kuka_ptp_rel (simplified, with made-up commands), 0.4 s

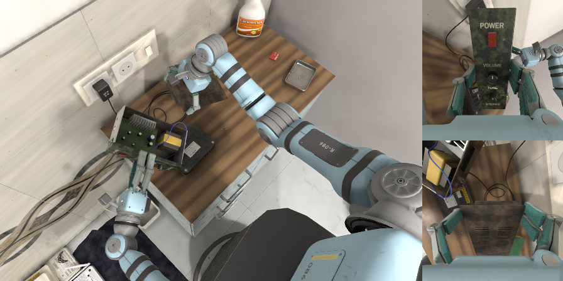R joints 50 17 57 26 -91 105, 580 -295 189, 32 21 -93, 89 -39 22, 111. L joints 29 -9 44 93 -55 128, 537 -66 172, 50 -87 -2, -46 -28 85, 65. Torso joints 404. Camera 247 53 952, 20 -34 -92, -80 -59 4

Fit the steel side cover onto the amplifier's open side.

R: PTP_REL {A1 7.46, A2 -9.90, A3 -0.79, A4 -7.60, A5 -3.83, A6 23.06}
R: GRIP(101.6)
L: GRIP(55.7)
